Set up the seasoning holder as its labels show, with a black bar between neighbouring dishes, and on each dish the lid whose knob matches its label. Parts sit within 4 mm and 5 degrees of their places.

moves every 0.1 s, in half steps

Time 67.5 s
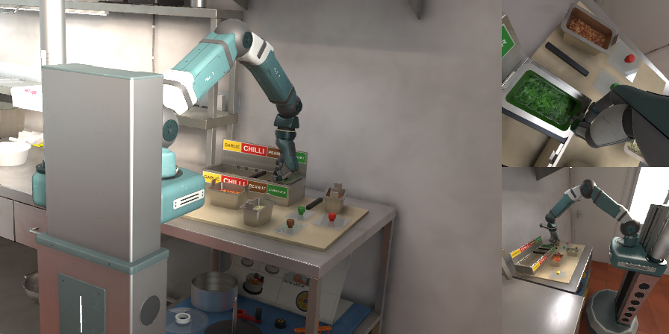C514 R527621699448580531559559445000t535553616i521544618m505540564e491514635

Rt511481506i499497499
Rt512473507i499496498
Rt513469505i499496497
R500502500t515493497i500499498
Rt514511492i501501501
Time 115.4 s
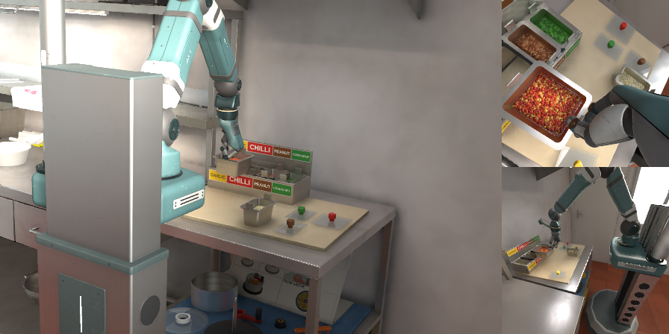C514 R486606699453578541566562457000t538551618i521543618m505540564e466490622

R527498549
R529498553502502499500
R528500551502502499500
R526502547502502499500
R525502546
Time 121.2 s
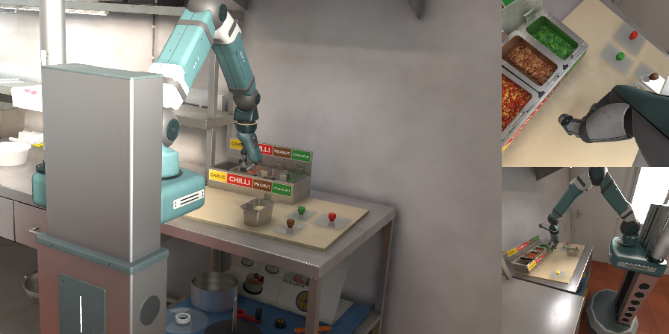C514 R500616697453579538567561458000t549545618i520544618m505540564e475497628

R511504391496496500500
R510504389495498503500
R510504389
R510504389496500502500
R510504389496500502500
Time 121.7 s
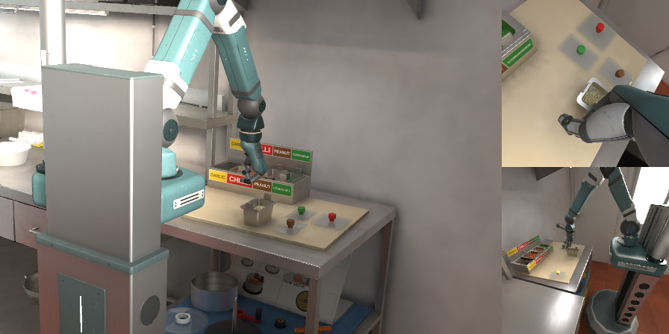C514 R502617668451580536568560457000t549545618i520544618m505540564e475488613

R510504394496504502500
R508506402496506502500
R507508421496504502500
R505510443496504502500
R504510466
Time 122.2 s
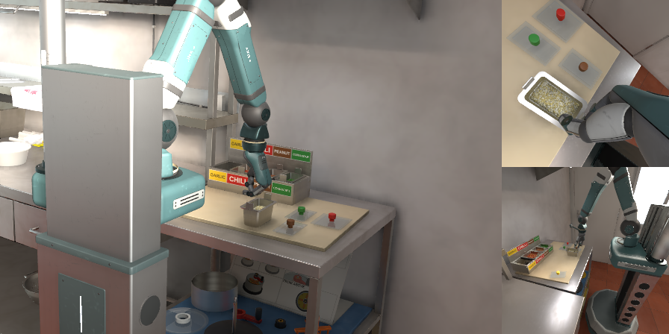C514 R504618645451580535565560454000t549545618i520544618m505540564e476484603

R500508484
R500504496
R500500500500500500500
hold
R500500500
R500502500
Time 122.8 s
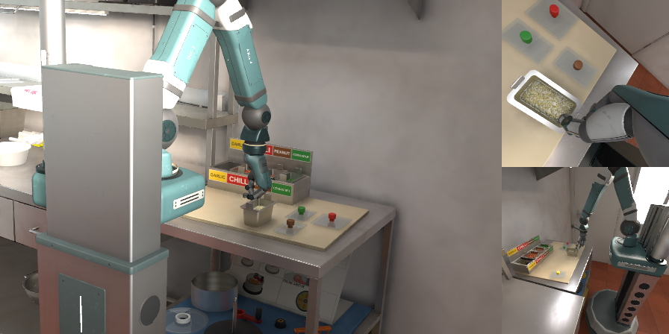C514 R505620642451580536565560453000t549545618i520544618m505540564e477484603

R500510500
R500518500
R503526501500502500500
R503530501
R500526500
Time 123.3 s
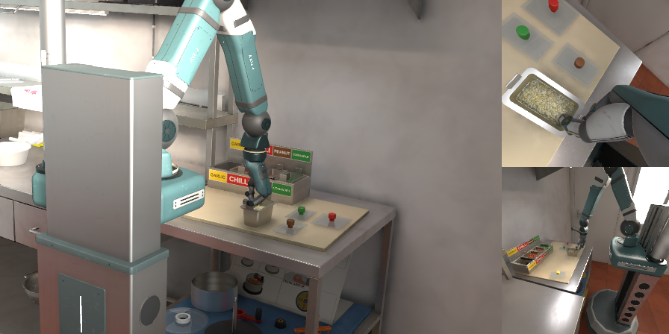C514 R505625642452580536564560452000t549545618i520544618m505540564e481487606

R500518500
R500508500
hold
hold
Rt487509499
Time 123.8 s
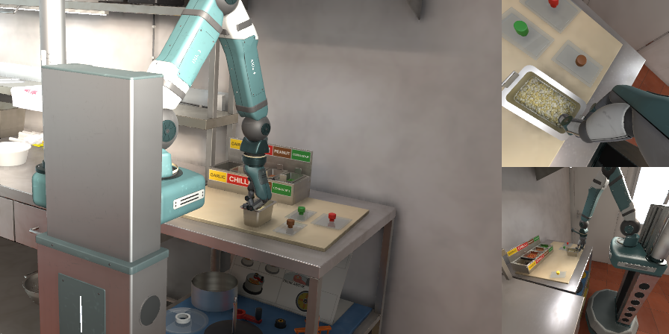C514 R505627642452580536564560452000t549545618i520544618m505540564e482488608

Rt481512498
Rt482511498
Rt481508497i501499500
R499502498t480508497i501498499
Ri501497498
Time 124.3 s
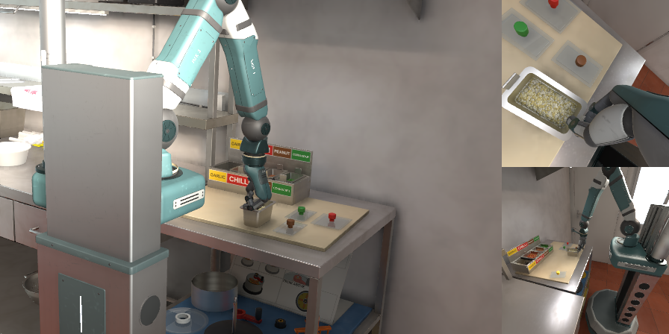C514 R505627642452580536564560453000t538551618i521544618m505540564e482488608

Rt481510496i500496498
Rt481513494i500495497
Rt482515493i499495497
Rt482518492i498494496
hold
hold
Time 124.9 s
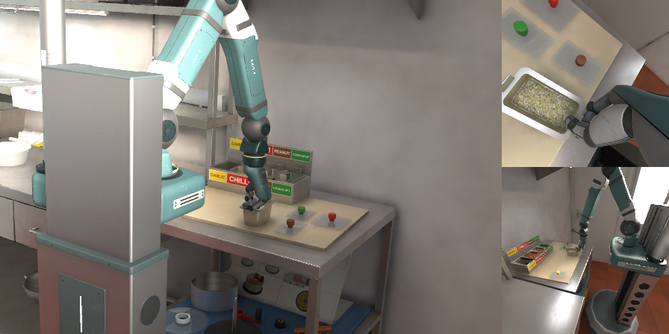C514 R505627642452580536564560452000t540549618i521540615m505540564e482488608

R500494500
R500488500
R500478500
R500472500
R500474500
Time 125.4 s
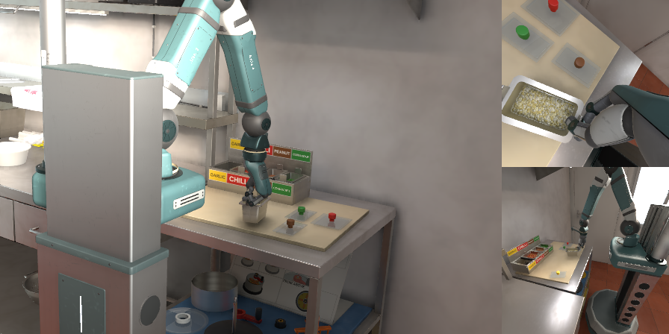C514 R505623642452580536564560452000t539549618i519537614m505540564e479486605

R500480500
hold
hold
hold
R498494505
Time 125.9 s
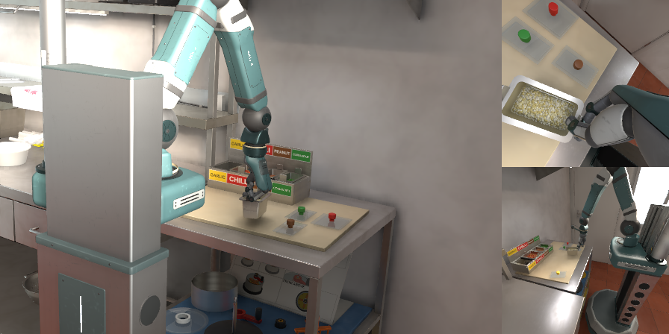C514 R505621642452580536564560452000t539549618i519537614m505540564e478485604

R497488511
R496478525502498499500
R493468541
R486456558
R481446570
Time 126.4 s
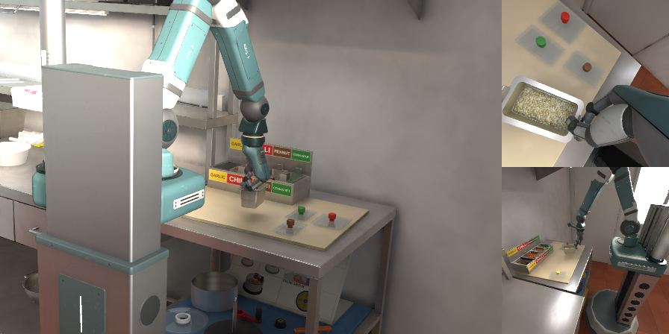C514 R503614651451580536564560453000t539550618i519537614m505540564e473483603

R480442580502500499500
R479444582
R478450585504502498500
R478458588
R475470591502504499500
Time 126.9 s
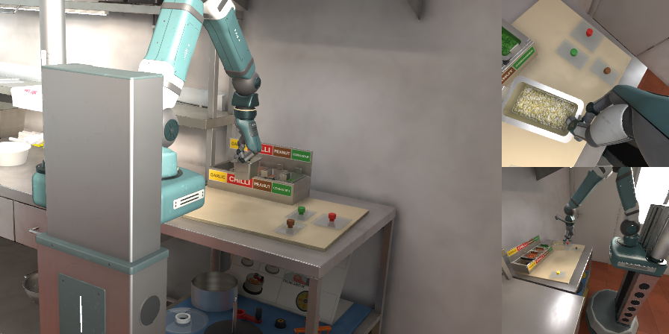C514 R498601671452580537564560453000t539550618i519537613m505540564e468483607

R474482597502506499500
R473490600504508498500
R471496601504508498500
R471500601504510500500
R471502601504510500500
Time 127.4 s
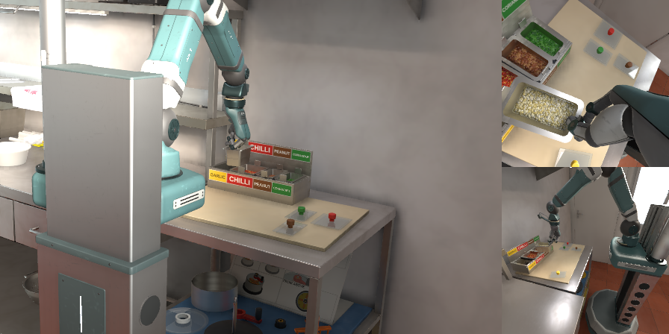C514 R489598700455579541561561449000t539550618i519537613m505540564e467490621

R471504601503510501500
R471510601503512501500
R473520595504512500500
R475528587504512500500
R479530569504510500500
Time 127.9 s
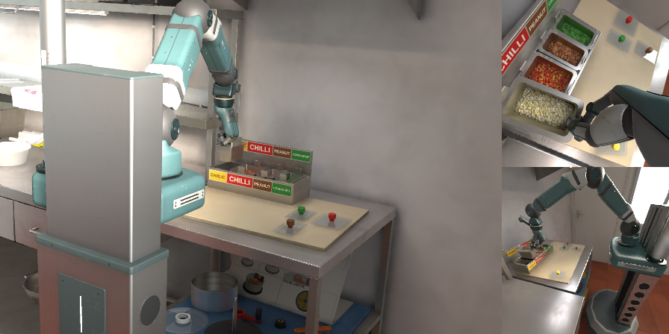C514 R482602724459579546556562445000t539550618i519537613m505540564e465504638

R485528552504508500500
R491520530
R497512515502502499500
hold
hold
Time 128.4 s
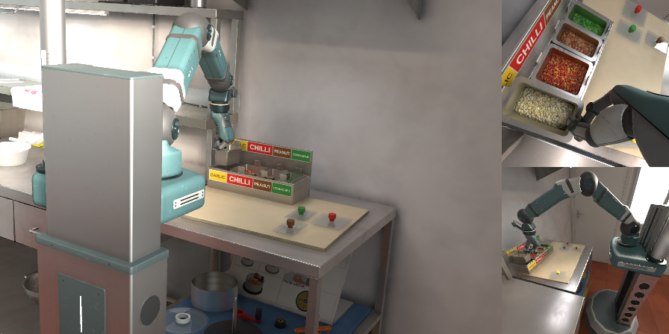C514 R479608735461578549553562443000t539550618i519537613m505540564e465511644

hold
hold
R500504500506502499500
R502510499510502497500
R502514499508502498500
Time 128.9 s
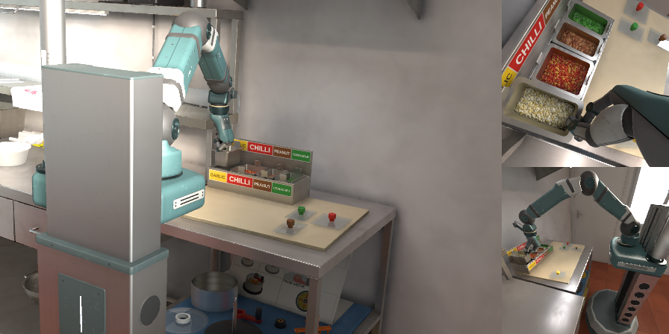C514 R479609735462577552553564444000t539550618i519537613m505540564e465510644

R502518499
R500524500
R501526497
R501528497
R501530497
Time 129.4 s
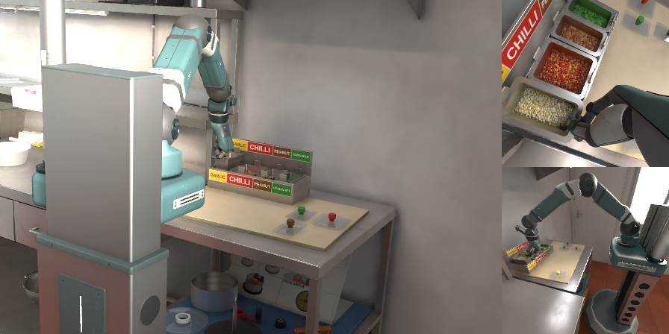C514 R479615734463576553553564445000t539550618i519537613m505540564e465512645

R502528499
R502524499
R501518497
R500514500
R500512500
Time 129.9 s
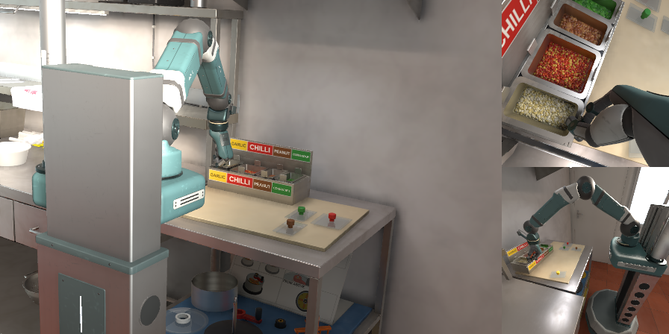C514 R479621734463576553553564445000t539550618i519537613m505540564e465515647

R502510499
hold
hold
hold
Rt508485504i505512508
Rt511473505i505514508
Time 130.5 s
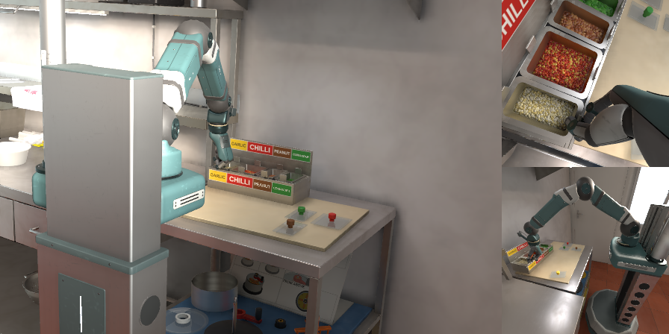C514 R479623734463576553553565445000t541546619i520539615m505540564e465516648

Rt508467506i505515508
R500502500t512481500i502515506
Rt514506494i499507503
Rt513518492i498500501
Rt506517494i497492497
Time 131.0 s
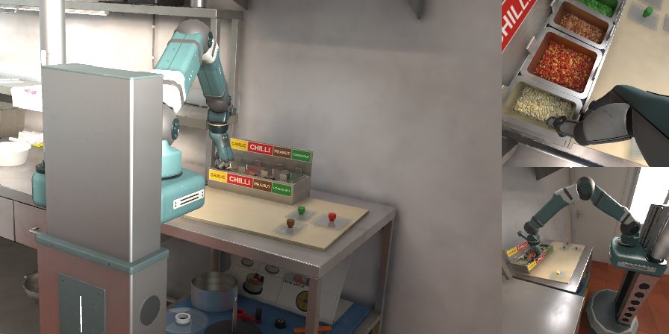C514 R479623734463576553553565445000t561533617i522550621m505540564e465515647

Rt501510497i498488495
Rt497505500i499488493
Rt493505502i500497498
Rt491504502i500502500
Rt492504502i500504502
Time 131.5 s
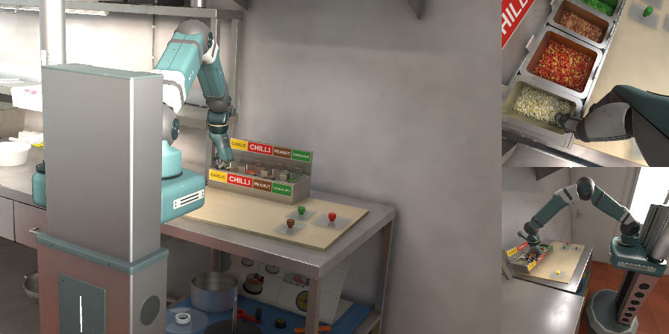C514 R479623734463576553553565445000t553543618i520541617m505540564e465516648

Rt495503501
R500498500t497502501i500502501
R499494498
R496482497
R496470497t499500500
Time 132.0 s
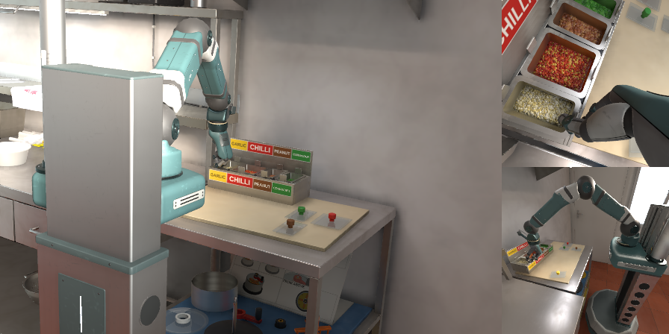C514 R479621734463576553553565445000t549545619i520543618m505540564e465514647

R499458498
R499454498
R500464500
R500476500
R500488500
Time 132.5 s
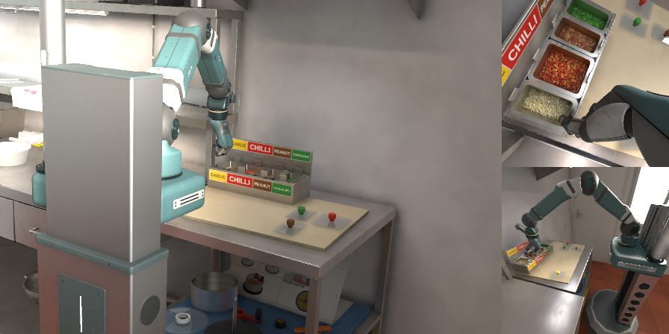C514 R479612734463576553553565445000t549545619i520543618m505540564e464510644

hold
hold
hold
Rt499506498i500494495m500500509
Ri500492494m501501510
Rt499505498i499493494m501501510
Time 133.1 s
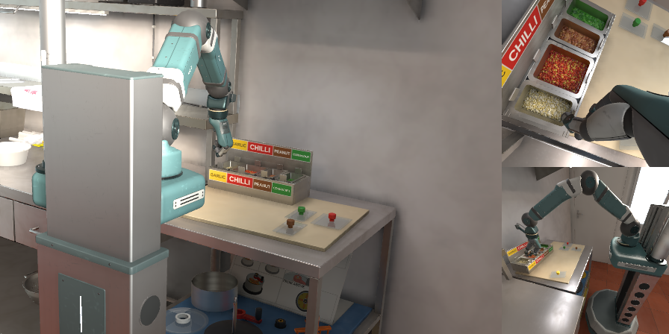C514 R479611734463576553553565445000t548550617i520537613m506540572e464510644

Ri499495494m500502510
Rm500501508
Ri500497495m500500507
Ri500498495m500499506
Ri500498495m500499505
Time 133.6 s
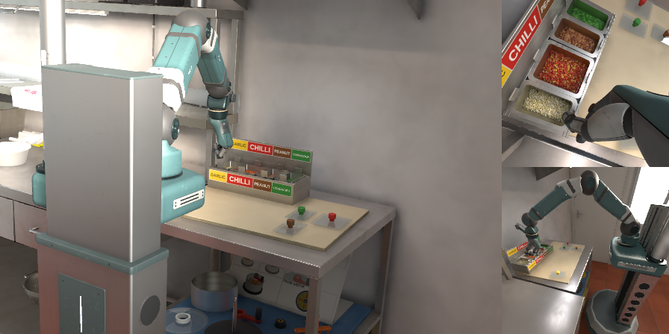C514 R479611734463576553553565445000t547551616i519532605m506540584e464510644

Ri500498495m500499505
Ri500498495m500499505
Ri500498495m500499505
Ri500499495m500499505
R500500500500498500500i500499495m500500505
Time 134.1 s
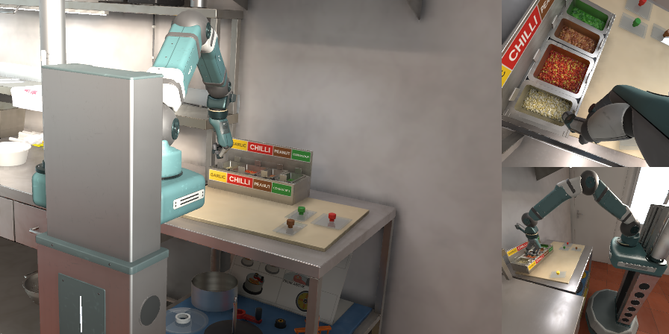C514 R479611734463576553553565445000t547551616i519530597m506539592e464510644

R497502495i500500495m500500505
R494504485498496501500i500500495m499500505
R484508468497488499500i500500495m499500505
R475516450497480499500i500500495m500500505
R465526432495472498500i500500495m500501505
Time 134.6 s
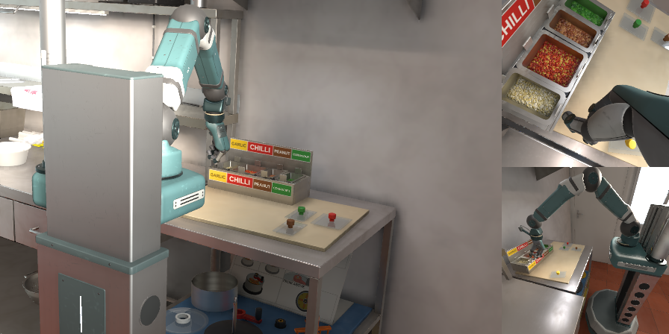C514 R474614725457577547559563450000t547551616i519529589m505539600e463506641

R457532418493466499500i500500495m500501505
R455536411493464499500i500501495m500501505
R455538411493462499500i500501495m500501505
R456538412493462499500i500501495m500501505
R457536418494464501500i500501495m500501505
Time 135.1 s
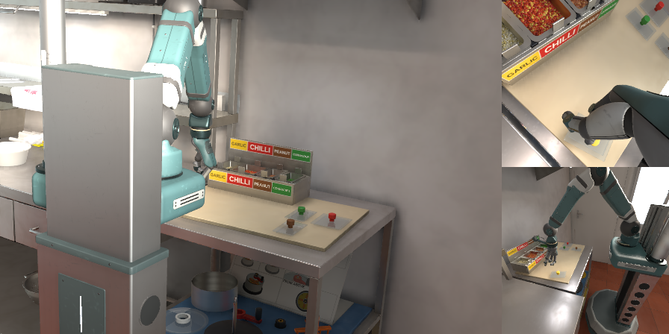C514 R463623703446579528572561467000t547551616i519530581m505540607e460499635

R466532434496472500500t500500499i500502495m500502505
R476528452496478500500i500502496m500502505
R486520471498486501500t500501499i500502496
R492512486498494501500i500502496
Rt500501499i501502496
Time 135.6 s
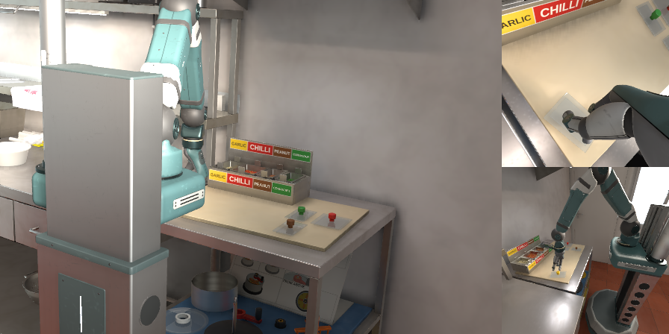C514 R457630691442580516577560479000t547552615i519534574m505543614e458498634

R500502500i501502496
R502500499500500500500t500501499i501502496
R502500499i500503496
Rt500498501i500501499
R502508499i500501499
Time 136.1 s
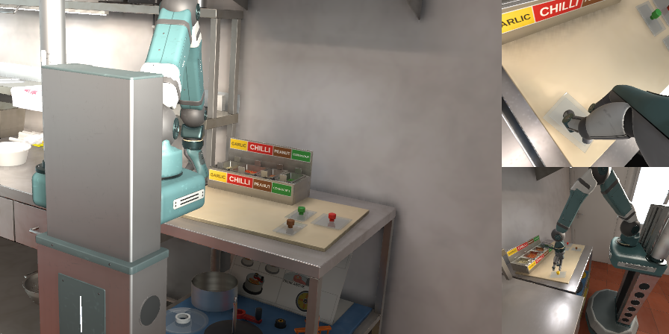C514 R457630691442580516577560479000t547552615i520537569m505543614e458498634

R504518498i500501499
R503528496
R501530497t500499501i500501499
R502524499t500499500i500501499
R502518499i500501499
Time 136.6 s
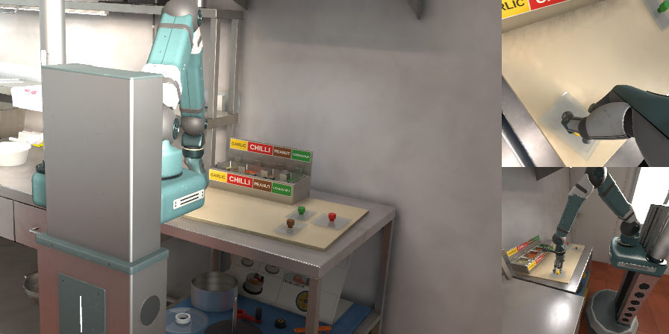C514 R458636690442580515577560479000t548550616i520538568m505543614e459502638

Rt500498501i500501499
Rt500499500i500501499
Ri500501499
R500500500i500501499
Rt493505500i500501499
hold
Rt493504500i501501499
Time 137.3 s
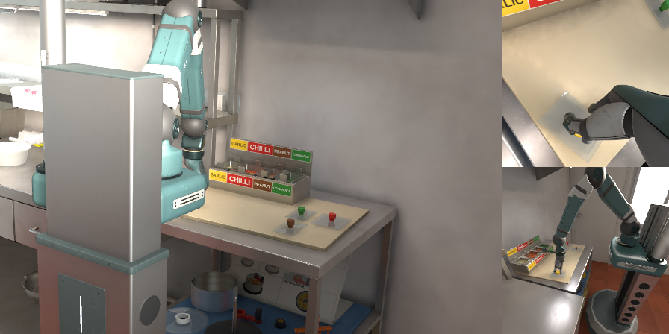C514 R458637690442580516577560479000t543552616i520540565m505543614e459503639

Rt493502501
Rt493500501i500501499
Rt494499502i500501499
Rt495497502
Rm500501500
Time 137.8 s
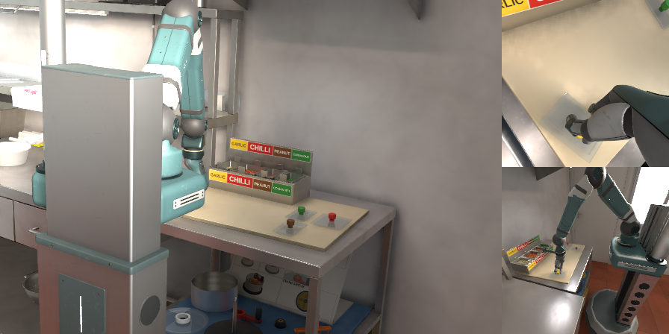C514 R458637690442580516577560479000t540552617i520542564m505542614e459503639

Rt495497502
hold
hold
R500494500
R500488500
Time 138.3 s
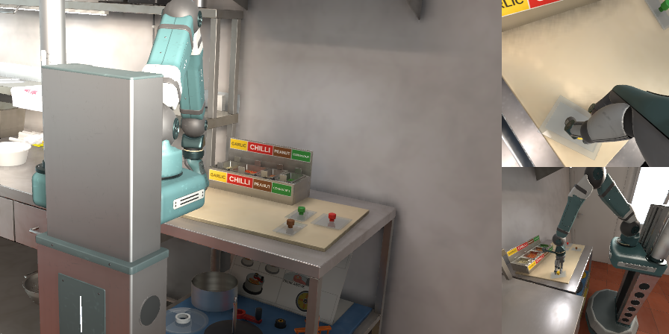C514 R458637690442580516577560479000t538548619i521542564m505543613e459503638

R500478500
R500470500
R500474500
R500482500500498500500
hold
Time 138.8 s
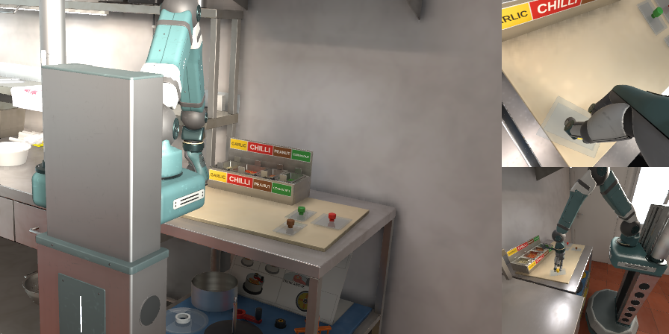C514 R458631690442580516577560479000t539548619i521542564m505543614e458499635

hold
hold
R504494503500502500500
R507484508500504500500
R515470519498512501500
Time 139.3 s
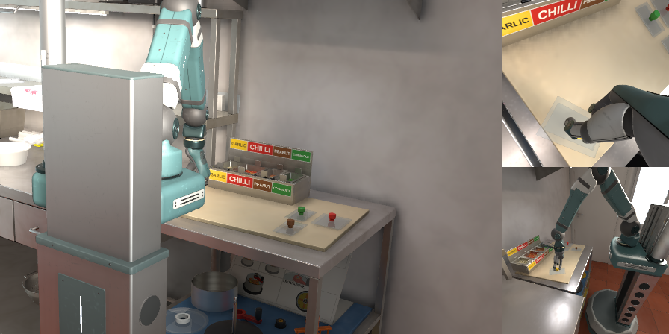C514 R459629692442580516577560478000t539547619i521542564m505543614e458498634

R526458534498518501500
R537448550497526499500
R545446564497532499500
R549454576496534500500
R549462585496532500500
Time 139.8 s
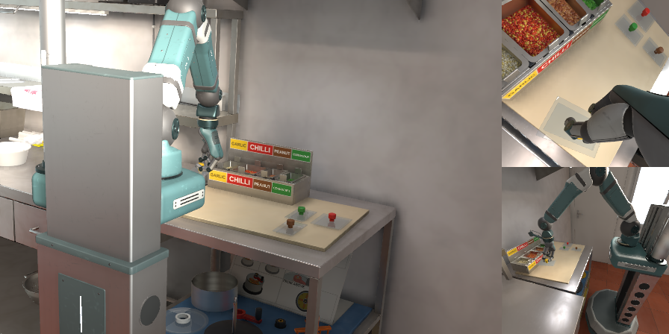C514 R470616708448581529568559456000t539547619i521542564m505543614e462499635

R549472592497530499500
R545478594497526499500
R536482583497520499500
R531486568500516500500
R521490546502510499500
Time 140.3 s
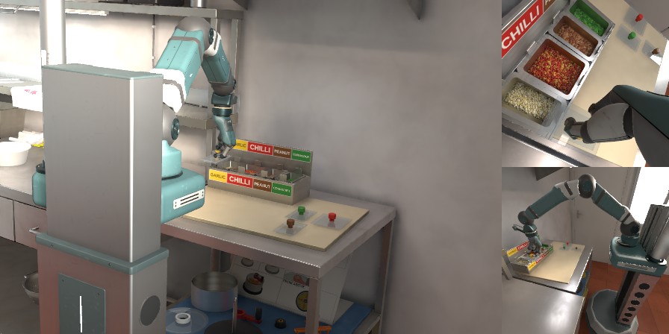C514 R480611730455582536558558442000t539547619i521542564m505543614e466513646

R511494528502506499500
R505498513
hold
R500498500
hold
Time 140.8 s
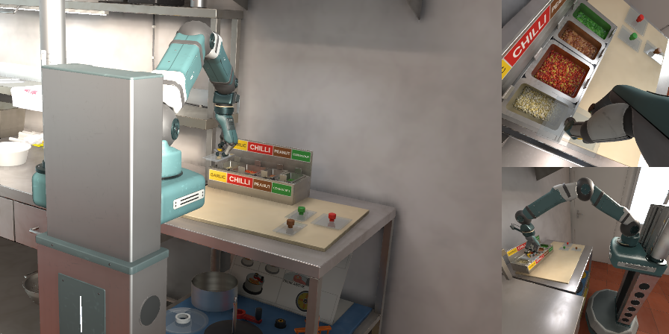C514 R481611733456581537557558441000t539547619i521542564m505543614e467516648

hold
hold
R513500520
R525498541
R530500550
R528500546500502500500
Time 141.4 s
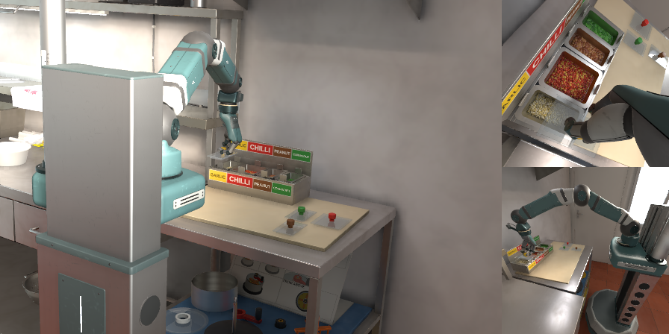C514 R485610740455581537557558441000t539547619i521542564m505543614e469524652

R526500538500502500500
R522502531
R514508522
R507512512
R502516504
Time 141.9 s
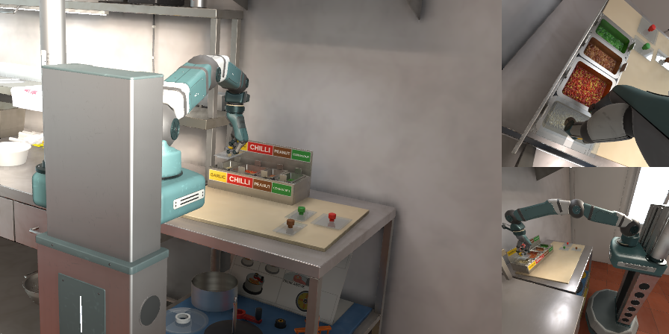C514 R490612747456582537556558441000t539547619i521542564m505543614e472539657

R500518500
R500518500
R500518500
R500516500
R499514498
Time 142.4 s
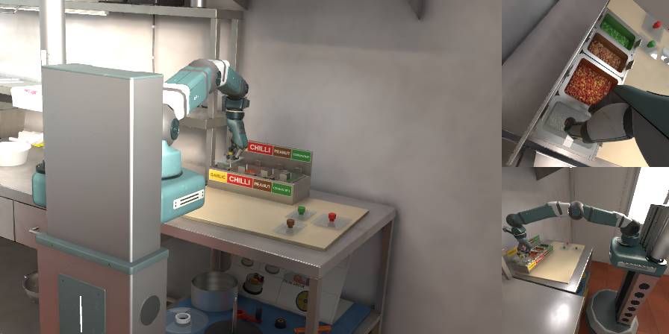C514 R490617747456582537556558441000t539547619i521542564m505543614e472541657

R499512498
R500510500
R499508498
R499508498
R497508499
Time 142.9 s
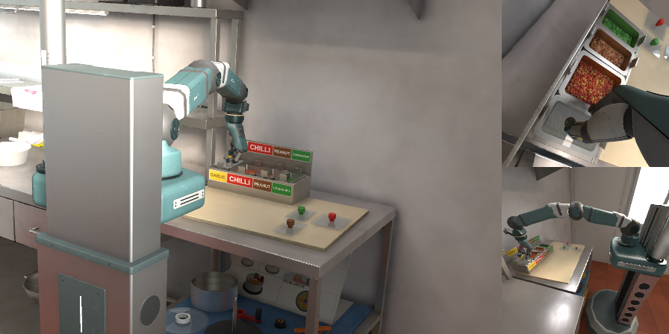C514 R489620747456581537556558441000t539547619i521542564m505543614e472542657

R500508500
R500504500
hold
hold
R501498497
R500496496
